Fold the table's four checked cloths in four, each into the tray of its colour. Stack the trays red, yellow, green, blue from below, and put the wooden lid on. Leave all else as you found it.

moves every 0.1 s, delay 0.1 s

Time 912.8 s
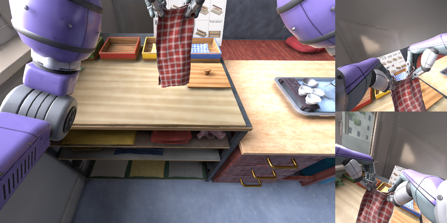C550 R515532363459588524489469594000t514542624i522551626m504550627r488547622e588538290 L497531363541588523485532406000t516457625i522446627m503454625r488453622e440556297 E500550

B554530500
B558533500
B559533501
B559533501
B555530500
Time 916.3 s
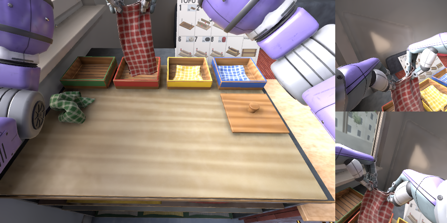C550 R484533376460588526487467593000t514542624i522551626m504550627r488547622e560534300 L466533377541588524483534407000t516457625i522446627m503454625r488453622e427553294 E500550

R485500506e485498501 L485501507
R492500503e492500500 L492500504
R498500501e498499500
hold
hold
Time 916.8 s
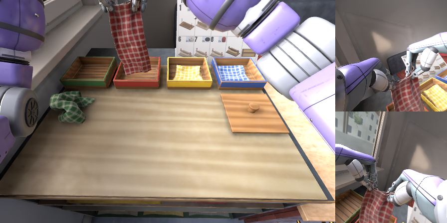C550 R477533379460588527487466593000t514542624i522551626m504550627r488547622e553532301 L459533380541588525483534408000t516457625i522446627m503454625r488453622e425552293 E500550

hold
hold
hold
hold
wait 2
R500503501 L500503501
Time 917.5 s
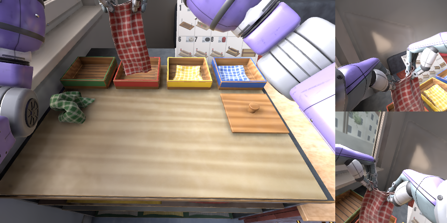C550 R477533379460588527487466593000t514542624i522551626m504550627r488547622e553532301 L459533380541588525483534408000t516457625i522446627m503454625r488453622e425552293 E500550

R499506502 L499506502
R498510503 L498510502
R497512503 L498512502500501501500
R498514502 L498514502
R499514501 L499514501
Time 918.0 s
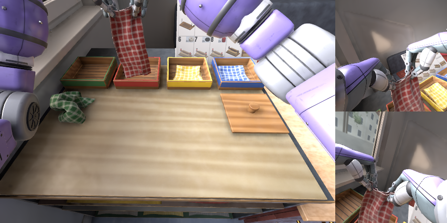C550 R476537380460588527487466593000t514542624i522551626m504550627r488547622e553534301 L459538381541588525482534408000t516457625i522446627m503454625r488453622e424554293 E500550

R500515499 L500514499
R500515499 L500514499
R500514500501500500500 L500515500
R500513501 L500514501501500500500
R500512504501500500500 L500513504502500500500
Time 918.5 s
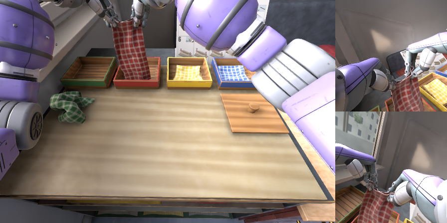C550 R476545380460587527487465593000t514542624i522551626m504550627r488547622e553539300 L459545381541588525482534408000t516457625i522446627m503454625r488453622e424558291 E500550

R501511508502500500500 L500511508502500499500
R501509511503500500500 L500509511502500499500
R500506512503500500500 L500506512503500500500
R500505513504500501500 L500504513504500500500
R500505513504500501500 L500505513504500499500
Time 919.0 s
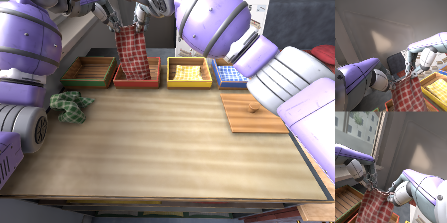C550 R476550385460586531487461591000t514542624i522551626m504550627r488547622e552542300 L459550385541586529482538409000t516457625i522446627m503454625r488453622e425561290 E500550

R501506513504500501500 L500506513504499499500
R500507512504501500500 L500507512505499499500
R500509512505501501500 L500508512505500499500
R500509511505500501500 L500509511505500499500
R501509511505500501500 L500509511505500499500
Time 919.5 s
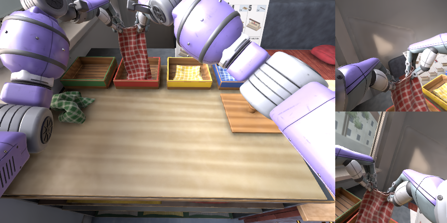C550 R476553392459583538489454588000t514542624i522551626m504550627r488547622e550544300 L459553392543583535484546413000t516457625i522446627m503454625r488453622e427561291 E500550

R500509511504500501500 L500510510505500499500
R500510510504500501500 L500510510504500499500
R500511509505500500500 L500511510504500500500
R500511509505500500500 L500511510505500500500
R500511509504500501500 L501511509505500499500
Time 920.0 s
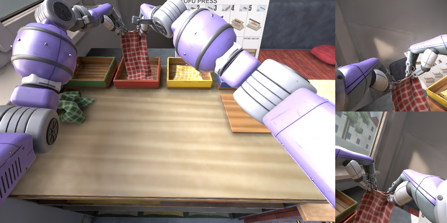C550 R476558397458579544489447584000t514542624i522550626m504550627r488547622e547547299 L459558398544580542484553417000t516457625i522446627m503454625r488453622e430563291 E500550

R501511509504500501500 L500511508505500499500
R501512508505500501500 L500512508504500499500
R500512508505500500500 L500513508504499499500
R500512507504500500500 L500512507503499499500
R500512507503500501500 L500513506503500500500
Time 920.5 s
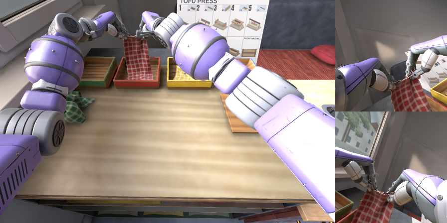C550 R477564402457575550489441580000t514541624i522550626m504550627r488547622e544550298 L459564402545575548485559421000t516457625i522446627m503454625r488453622e432565290 E500550

R500513507503501501500 L500513506503500500500
R500513506503501501500e493500500 L500514506503500500500
R501513506503500500500e494499500 L500513506503500499500
R501513506503500500500e491500499 L500513506503500499500
R500514505502500500500 L500513505503500500500
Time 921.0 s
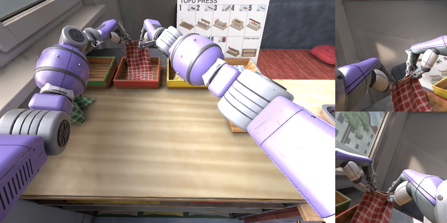C550 R477570405457572554490437577000t514541624i522550626m504550627r488547622e540550298 L459570405546573551486563424000t515457625i522446627m503454625r488453622e435565291 E500550

R500511503502500500500 L499511504
R500509502 L500509502501500500500
R500505501501500501500
L500501500
hold
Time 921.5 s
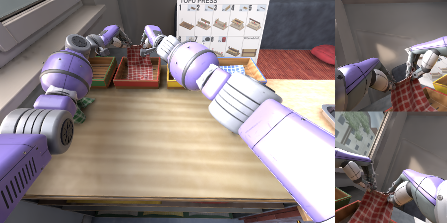C550 R477575407456570556490434575000t514541624i522550626m504550627r488547622e535551297 L459575407546571553486565426000t515457625i522446627m503454625r488453622e436565291 E500550

hold
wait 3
Le493498500
Le489496499
Le489495499
hold
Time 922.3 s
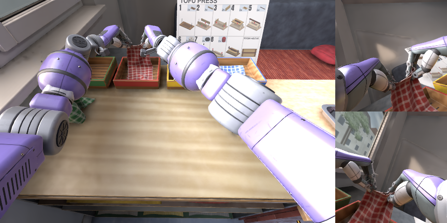C550 R477575407456570556490434575000t514541624i522550626m504550627r488547622e535551297 L459575407546571554486565426000t515457625i522446627m503454625r488453622e434565291 E500550

hold
hold
hold
R500501499499500499500 L501502498499499500500
R501502497497500498500 L502503496497498501500
R502504495494500497500e513493505 L503505493494496502500
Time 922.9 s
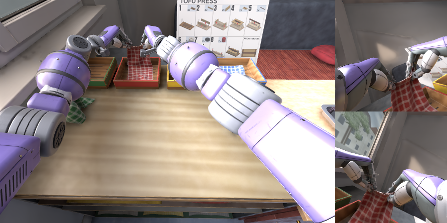C550 R477575407457571555490435575000t514541624i522550626m504550627r488547622e535551297 L459576407545572553486564425000t515457625i522446627m503454625r488453622e432564291 E500550

R502506493492500496500e514490505 L503506492492494503500e488506493
R502507492490499496500 L504507490491495503500
R502506491490497496500 L503505490491497502500
R502506491490496496500 L503506489490497502500
R502506491490496496500 L502506490489497503500
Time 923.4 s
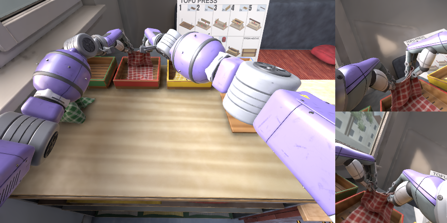C550 R478579402461581543484448584000t514542624i522550626m504550627r488547622e541546299 L461578402538581545490552415000t515457625i522446627m503454625r488453622e428567288 E500550

R502505492489496496500 L502506490489498503500
R501505492490496497500 L501506490490498502500
R500506491493496498500 L501507489493498502500
R501508490496496498500 L502507489496499502500
R502508490498497498500 L502508489498499501500
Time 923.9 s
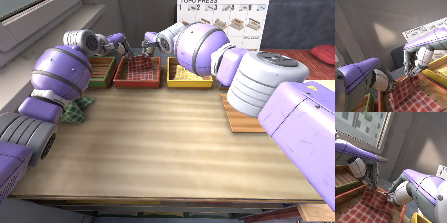C550 R479582397463589527476462589000t514542624i522551626m504550627r488547622e542542300 L461582395532589533491538408000t515456625i522446627m503454625r488453622e427567287 E500550

R501509491499497499500 L502508490499499501500
R501509491499497499500 L502510490499499501500
R501510491499497498500 L502510491499499501500
R501510492499498498500e507500500 L501510491498499502500
R500510493499498499500 L500510492
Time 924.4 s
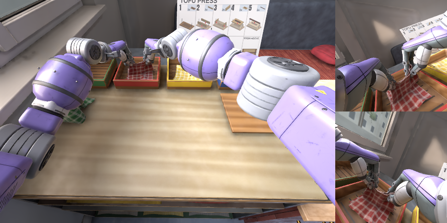C550 R479587392465591524470465589000t514542624i522551626m504550627r488547622e547544299 L462587390530590532493536407000t515456625i522446627m503454625r488453622e425572284 E500550

R500509494499498499500 L500511493498499501500
R500512494498498499500 L501512493
R500512494498499499500 L501511494498499500500
R500512495498499500500 L500512495
R500510496 L500510496499499500500
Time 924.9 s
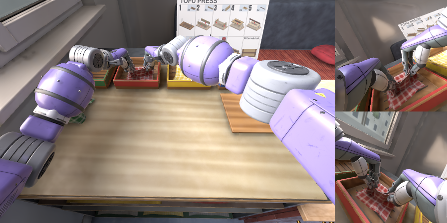C550 R479592389465592521467468589000t514542624i522551626m504550627r488547622e549546299 L462592387528591530493533406000t516456625i522446627m503454625r488453622e425575281 E500550

R500507498499500500500 L500508497499500500500
R500504499499500499500 L500504499499500500500
hold
L500500500
hold
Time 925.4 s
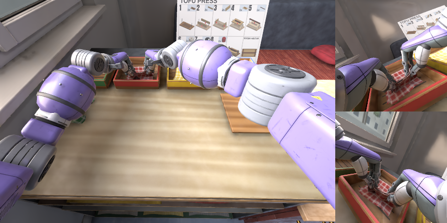C550 R479595388466592519466469589000t514542624i522551626m504550627r488547622e548547299 L462595386528592528494531405000t515456625i522446627m503454625r488453622e425576280 E500550

hold
R500500499 L500500499
L499500498
R500500498 L499501497
R500501497 L499501496
R500501497 L499501495
R500501497 L499501495
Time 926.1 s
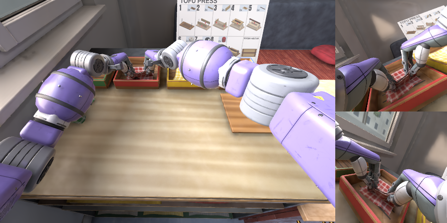C550 R479596388466592519466469589000t514542624i522551626m504550627r488547622e549547299 L462596384528592529494531405000t516456625i522446627m503454625r488453622e424577279 E500550

L499501496
R501501499 L499500497
L499500499
R500500499
hold
